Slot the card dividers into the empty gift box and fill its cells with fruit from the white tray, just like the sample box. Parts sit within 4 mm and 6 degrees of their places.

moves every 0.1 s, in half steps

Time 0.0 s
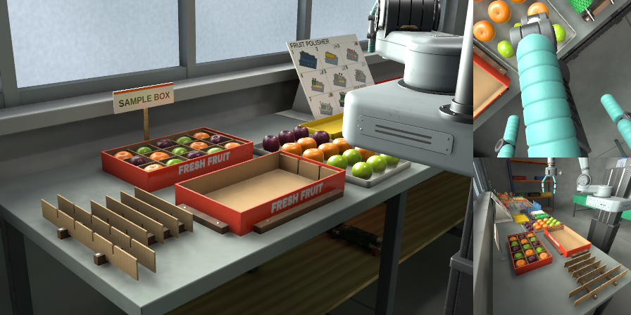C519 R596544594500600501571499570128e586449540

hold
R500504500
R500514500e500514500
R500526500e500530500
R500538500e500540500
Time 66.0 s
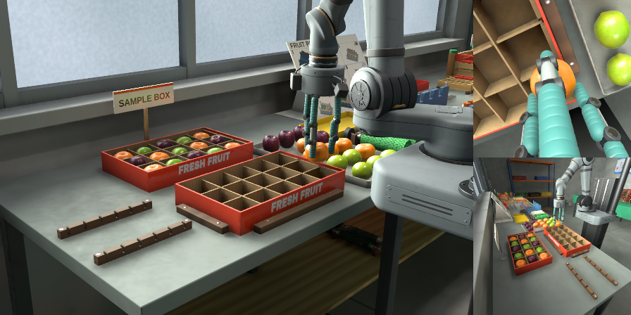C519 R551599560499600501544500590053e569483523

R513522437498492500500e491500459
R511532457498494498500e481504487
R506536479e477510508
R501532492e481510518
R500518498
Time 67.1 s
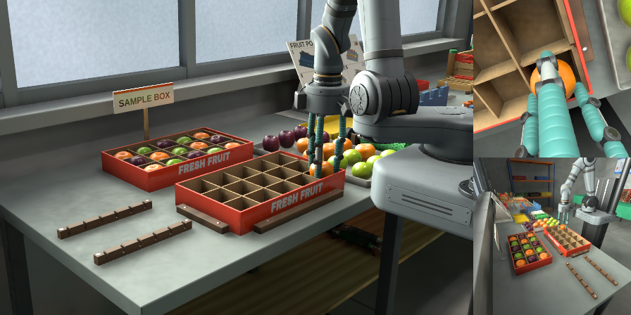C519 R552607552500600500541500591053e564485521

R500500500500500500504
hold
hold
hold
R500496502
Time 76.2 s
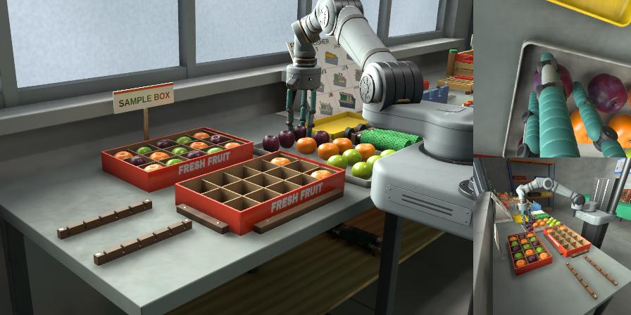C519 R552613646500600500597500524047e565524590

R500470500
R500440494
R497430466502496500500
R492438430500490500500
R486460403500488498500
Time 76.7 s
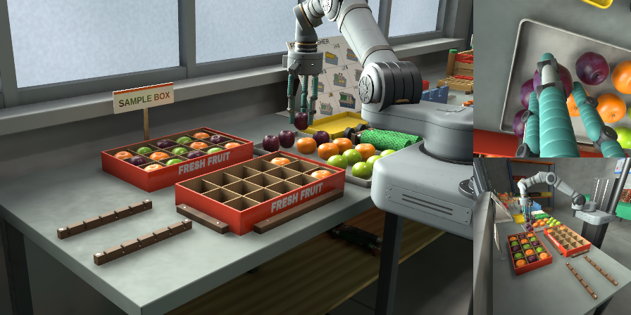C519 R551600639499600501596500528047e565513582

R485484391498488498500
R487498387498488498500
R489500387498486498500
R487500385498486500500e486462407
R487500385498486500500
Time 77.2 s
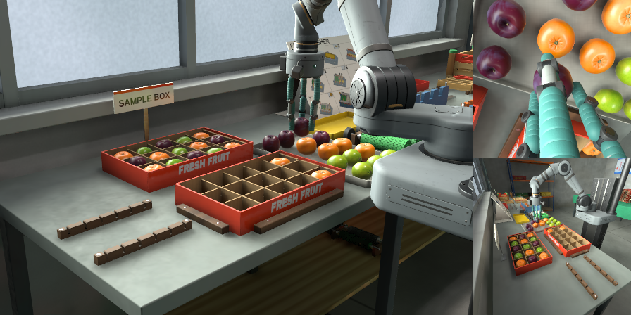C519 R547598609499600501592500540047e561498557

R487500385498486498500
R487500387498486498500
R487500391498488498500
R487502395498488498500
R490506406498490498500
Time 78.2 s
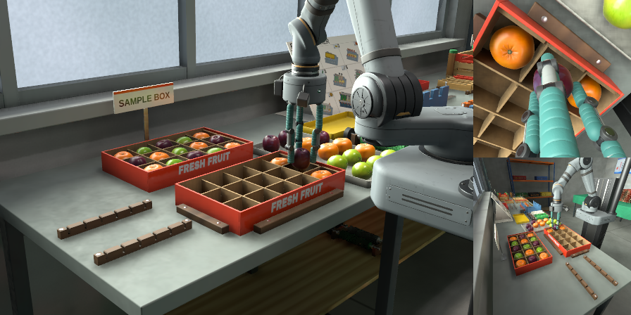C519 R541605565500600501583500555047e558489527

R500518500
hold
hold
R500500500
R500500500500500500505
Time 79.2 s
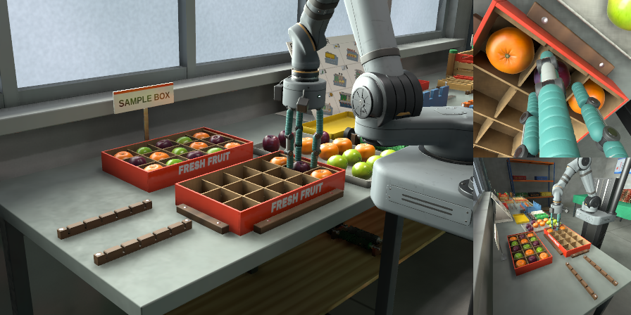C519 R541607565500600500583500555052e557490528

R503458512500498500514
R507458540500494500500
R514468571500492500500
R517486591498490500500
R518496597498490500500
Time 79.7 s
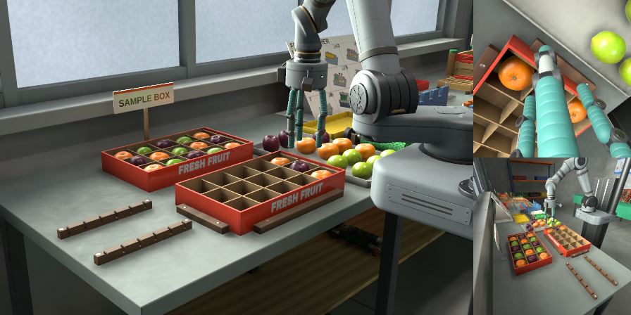C519 R545599581500600500579500561066e560489534

R520500599500490500500
R520500597502490500500
R518502597502488500500
R518506595502488502500
R517510591500490502500
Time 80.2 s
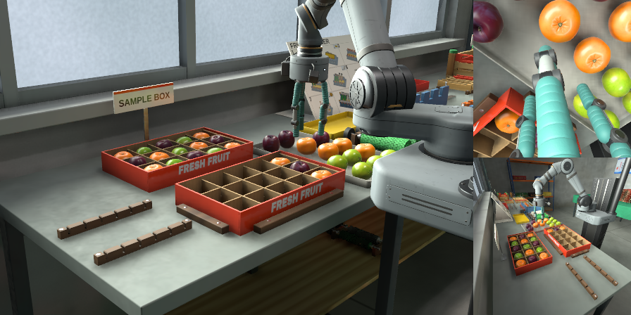C519 R550599605500600500573500568066e562496555

R517512581500492502500
R513514565502494500500
R510512549502496500500
R504508528
hold
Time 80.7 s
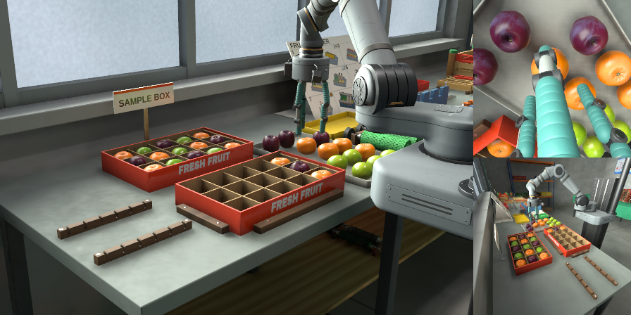C519 R553603621500600499570500572066e564503569

hold
hold
hold
R500526500502494500500
R500550500502490500500
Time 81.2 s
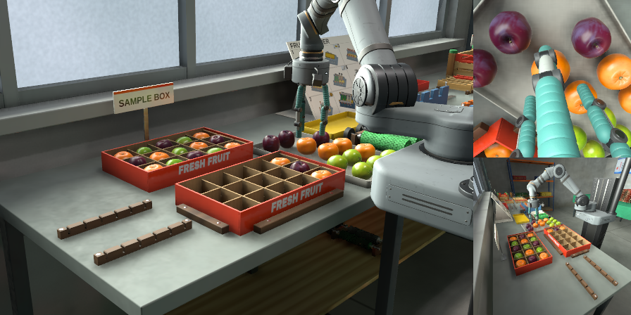C519 R553604621500600500569500573066e564503569

R498554498500492500500
R498544500e493526509
R500524500
hold
hold
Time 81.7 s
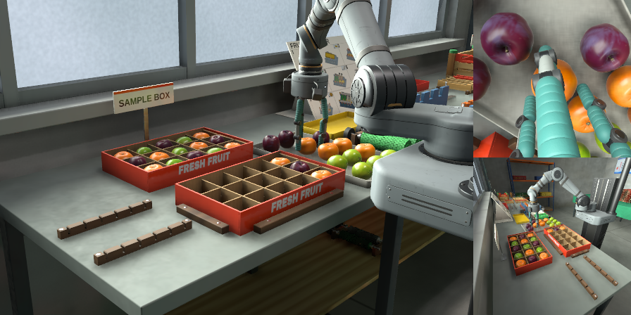C519 R553614620500600500566500575066e562508571

R500500500500500500485
hold
hold
hold
hold
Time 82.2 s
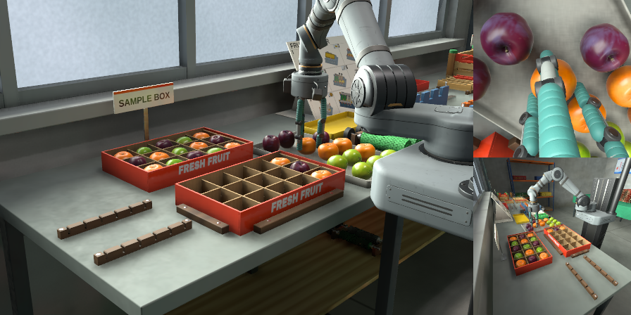C519 R553614620500600500566500575053e562508571

hold
R500494500
R500472500
R500448496
R492434475
R484436449
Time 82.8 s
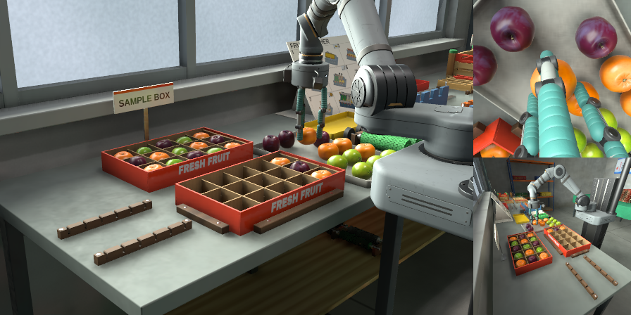C519 R552604618500600500566500575053e563503567

R476458424
R470480408
R468494400500498500500
R468500400
R468500400
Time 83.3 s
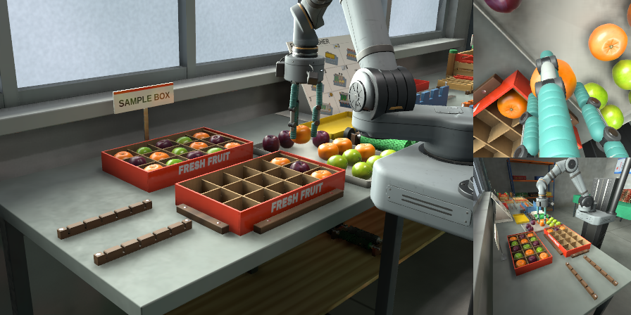C519 R544598595500600501565499576053e560493546

R468500402
R468500402
R468500402
R470500408498498498500
R473502416
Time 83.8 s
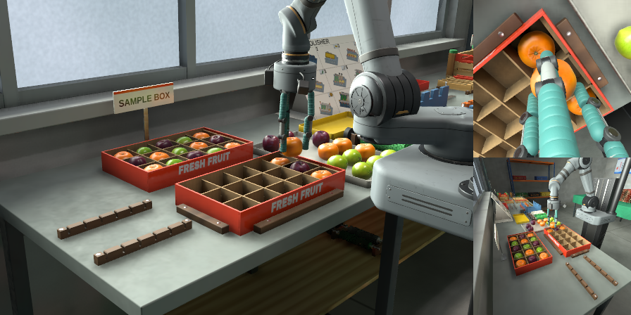C519 R536599571500600501565499576053e557488526

R476506424
R479512436
R486524453
R492534471
R495536486
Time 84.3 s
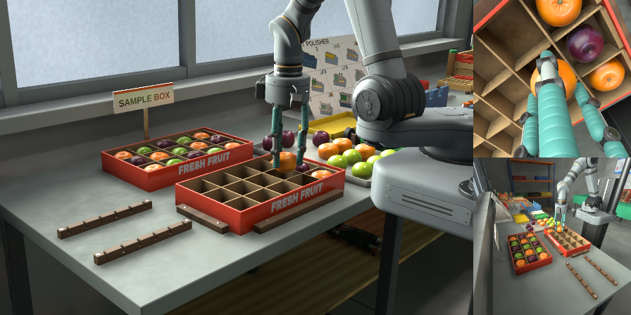C519 R530604553500600501565499576053e554488518

R498528496
R500516500
hold
hold
hold
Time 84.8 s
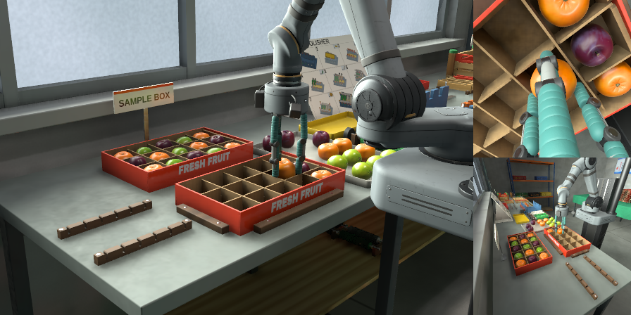C519 R530608553500600500565500576053e552490520

R500500500500500500504
hold
hold
hold
R502488502
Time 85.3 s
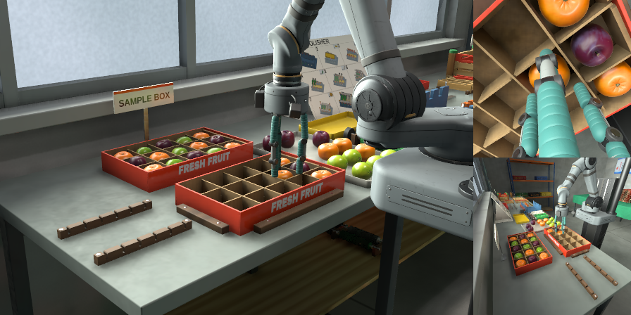C519 R530608553500600500565500576057e552490520

R506464505
R524454518500500500504
R549464536500502500500
R569480555498504500500
R575492562498506500500
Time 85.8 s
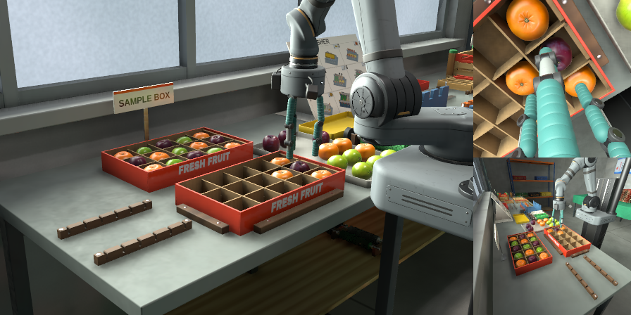C519 R541599562500600500566500575061e560486520

R579500564
R581504564500504500500
R577506562500504498500e522508544
R571510558502504498500
R560514547502504498500
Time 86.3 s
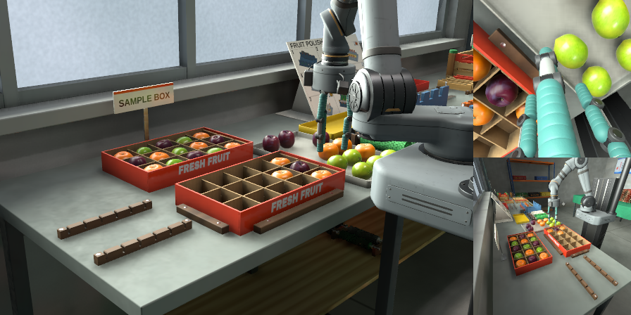C519 R562601578500600500569500572061e567487533

R551514540
R532510527
R513504511
hold
R500500498
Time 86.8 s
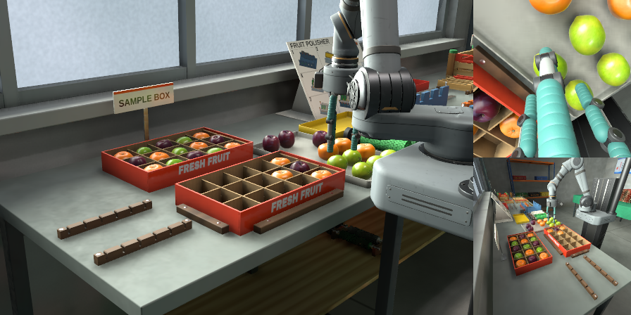C519 R568602582500600500569500572061e570488539

hold
R500514500500498500500
R500538500500492500500
R500552498500490500500
R500548498
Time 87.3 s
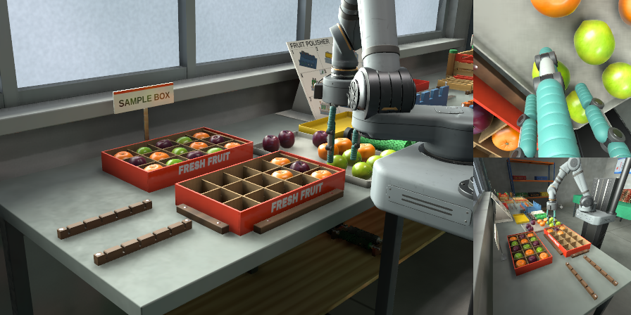C519 R568611582500600500566500575061e570491543

R500532498
R500514500
hold
hold
R500500500500500500485
hold
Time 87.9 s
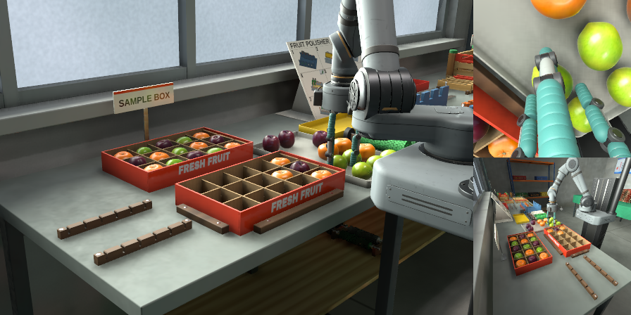C519 R568614582500600500566500575059e569493546

hold
hold
hold
hold
R500484500
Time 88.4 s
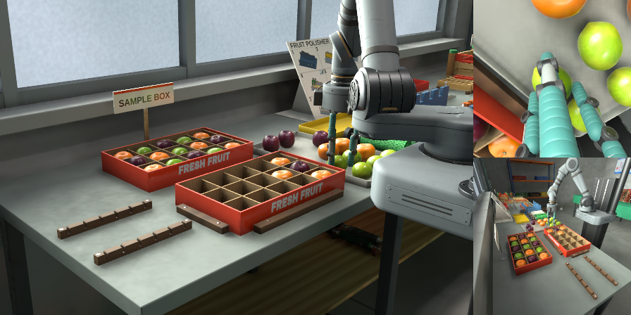C519 R568613582500600500566500575049e569493546

R500458500
R486438495500504500500
R457432485500512500500
R428448476500518500500
R409474467500522500500
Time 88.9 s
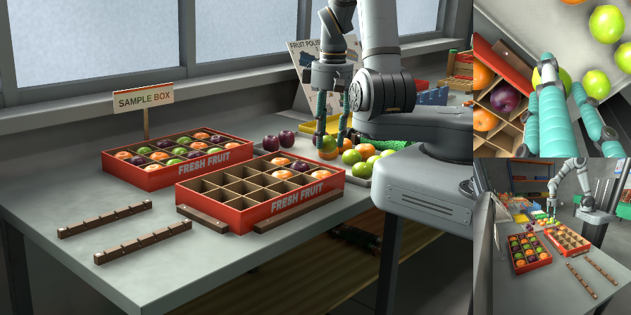C519 R557599578500600501573500569048e567487534

R399492464498522500500
R397498464500522500500
R399500464500522500500
R405500466500520502500
R413504469500520502500
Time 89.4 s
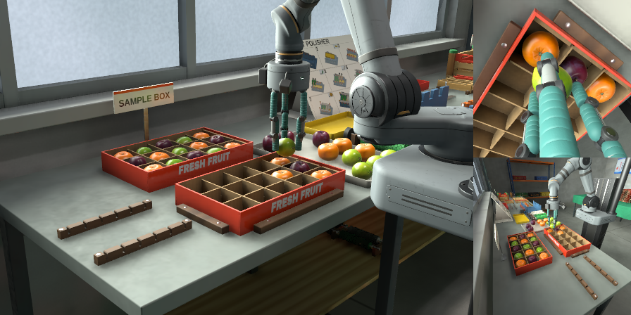C519 R530598569501600500585499552048e555489528

R424510474500518502500
R438520479500514502500
R459530485500510502500
R477536492
R490534497
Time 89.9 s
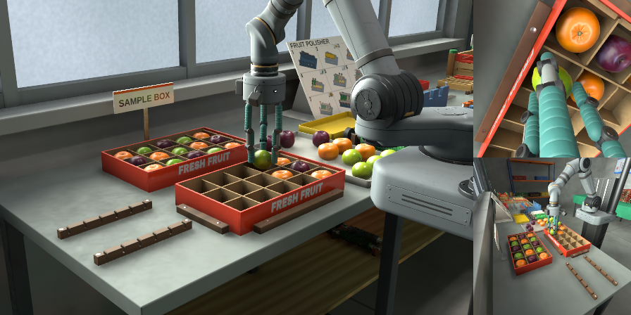C519 R518606565500600500590500544048e546494528

R498524500
R500510500
R502502500
hold
hold
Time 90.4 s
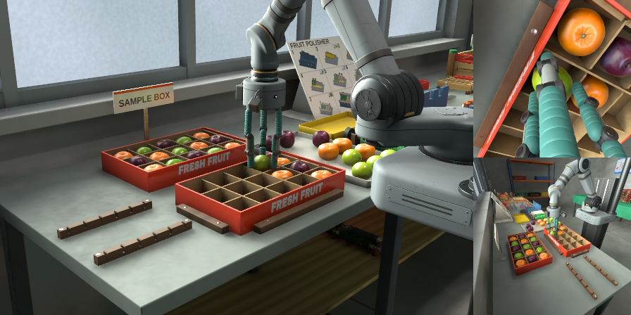C519 R518608565500600500590500544048e545495529

R500500500500500500504
hold
hold
hold
R504486502500502500500
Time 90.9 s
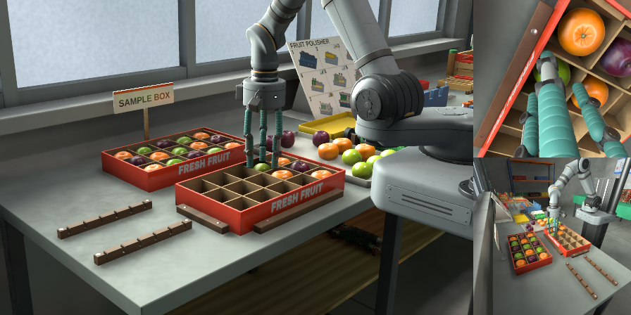C519 R518608565500600500590500544053e545495529

R510462503500504500500
R533452511500510500509
R568462525500516500500
R595480534498522500500
R605494536498524500500
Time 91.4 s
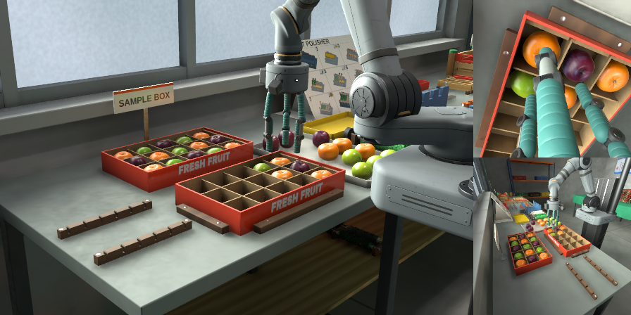C519 R531599570499600500594501533062e555490528

R607500537500526498500e543494515
R605500538500526498500e539498517
R607500535500524498500
R607502537500524498500
R606502540500526498500
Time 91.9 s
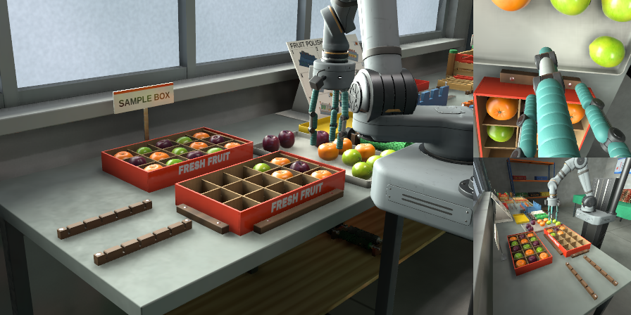C519 R560599579499600500599501510062e567488533

R605500538500526498500
R607500537500524498500
R607502537500524498500
R603506536500524498500
R597510534500524498500
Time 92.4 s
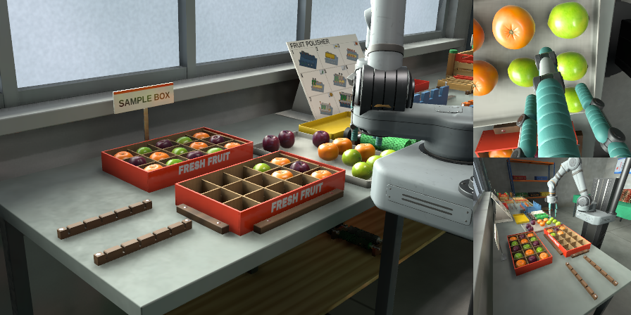C519 R589599589499600500599501487062e579489544

R587512531500520498500
R568514525502514498500
R543512515
R519506507502502500500
hold
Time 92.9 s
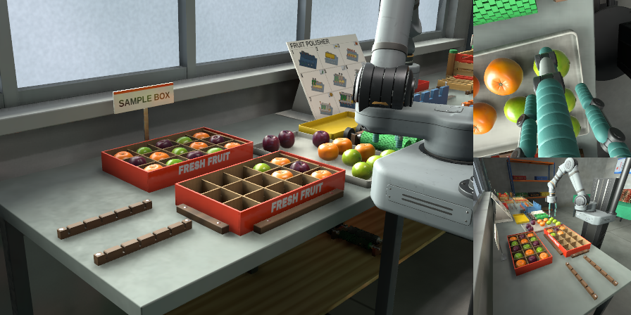C519 R605602594499600500597501476062e588491551

hold
hold
hold
R500524498500494500500
R500548498500490500500
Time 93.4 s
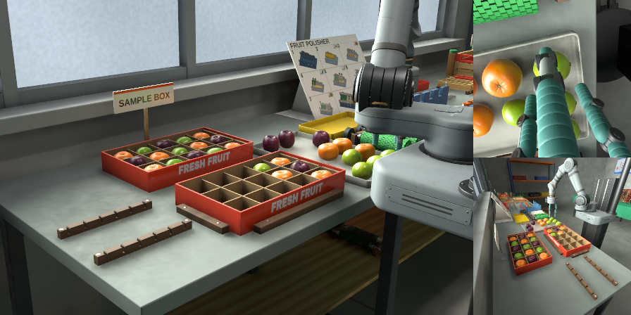C519 R605604594500600500597500478062e588492552

R502554498
R502542498500498498500
R500524498
hold
hold
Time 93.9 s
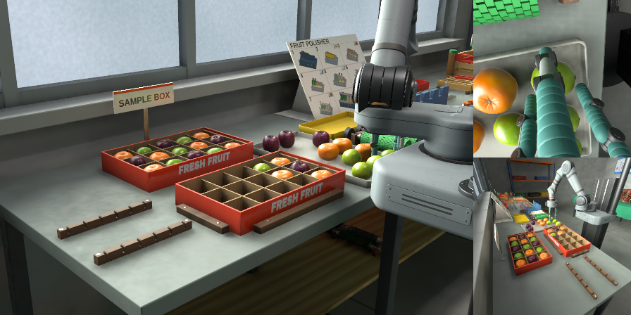C519 R605614594500600500598500481062e590496557

R500500500500500502485
hold
R500500500500500500500
R500500500
hold
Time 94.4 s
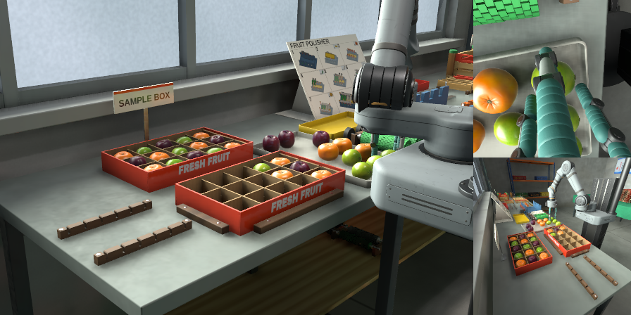C519 R605614594500600500598500480062e590496557

hold
hold
hold
hold
hold
R500496500
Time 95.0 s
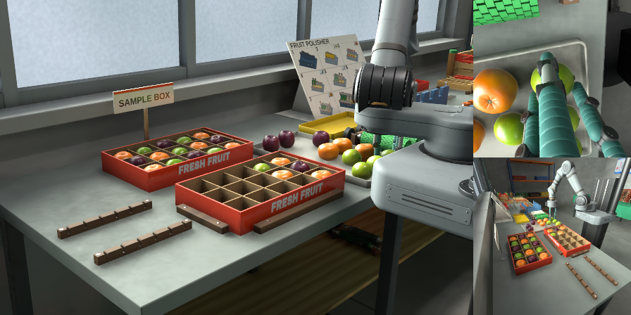C519 R605613594500600500598500480049e590496557

R500472500
R498446498
R478434482500506500500
R457438463500512500500
R438458447500516500500
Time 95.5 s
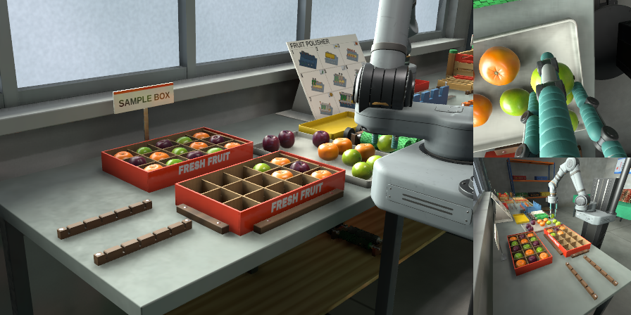C519 R601600590500600501597500476049e584489546

R427482436498518500500
R422496432498520500500
R420500432498520500500
R420500432498518500500
R420500430498518500500
